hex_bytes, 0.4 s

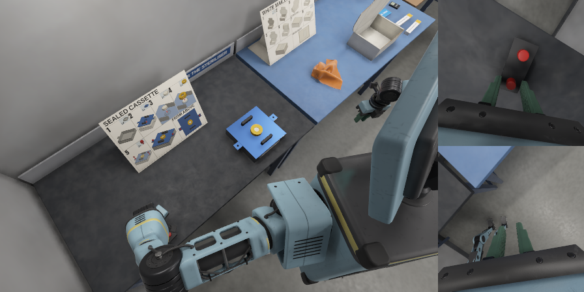R 659 929 576, 0 100 0, 98 0 20, 22. L -226 1054 129, 1 100 -1, -58 -1 -81, 37. Base. Camera 1089, 2 91 42, 100 -2 0

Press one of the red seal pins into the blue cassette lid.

800800800800800800CD4800800800800800800FEE800800800
